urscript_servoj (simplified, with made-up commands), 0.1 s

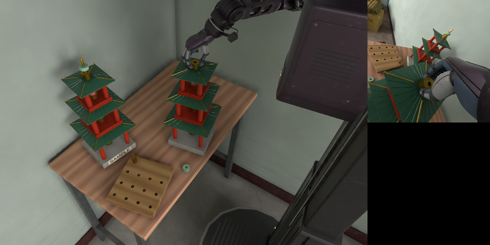R joints 31 64 -48 133 47 -60 29, 401 -154 1156, 2 2 -100, 83 56 3, 20, tips 12 23 104, 20 53 105, 4 56 105, -9 36 47, -18 35 43. Torso joints 930. Base. Camera 96 543 1703, 30 -60 -74, -90 -44 0
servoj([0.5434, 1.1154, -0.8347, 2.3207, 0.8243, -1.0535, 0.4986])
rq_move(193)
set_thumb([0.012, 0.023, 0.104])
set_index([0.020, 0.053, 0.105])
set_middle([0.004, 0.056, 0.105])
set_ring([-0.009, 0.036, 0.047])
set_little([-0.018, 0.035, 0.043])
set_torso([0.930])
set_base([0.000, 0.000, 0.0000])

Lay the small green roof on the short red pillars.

servoj([0.5419, 1.1199, -0.8347, 2.3187, 0.8294, -1.0498, 0.4955])
rq_move(235)
set_thumb([0.012, 0.023, 0.105])
set_index([0.020, 0.053, 0.106])
set_middle([0.004, 0.055, 0.105])
set_little([-0.018, 0.034, 0.044])
